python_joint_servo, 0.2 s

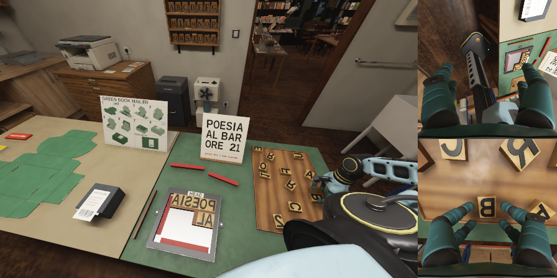R joints 59 120 -106 104 97 -45 9, 159 -591 59, 0 0 -100, 86 -51 -1, 44, tips 19 -30 131, 19 30 131, -19 30 131, -19 -30 131. L joints 94 119 -71 117 -57 109 -36, 244 432 350, 0 -39 -92, 72 -64 27, 112, tips 19 66 131, 19 -66 131, -19 -66 131, -19 66 131. Torso joints 800. Base. Camera 125 -35 654, 65 -30 -70, -42 -91 0
right.servo_j([1.026, 2.102, -1.846, 1.823, 1.698, -0.791, 0.160])
right.gripper.move(0.044)
right.move_thumb(0.019, -0.030, 0.131)
right.move_index(0.019, 0.030, 0.131)
right.move_middle(-0.019, 0.030, 0.131)
right.move_ring(-0.019, -0.030, 0.131)
left.servo_j([1.649, 2.070, -1.244, 2.045, -0.991, 1.910, -0.623])
left.gripper.move(0.112)
left.move_thumb(0.019, 0.066, 0.131)
left.move_index(0.019, -0.066, 0.131)
left.move_middle(-0.019, -0.066, 0.131)
left.move_ring(-0.019, 0.066, 0.131)
torso.move(0.800)
base.move(0.000, 0.000, 0.000)

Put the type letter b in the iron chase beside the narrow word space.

right.servo_j([1.028, 2.074, -1.877, 1.802, 1.695, -0.756, 0.138])
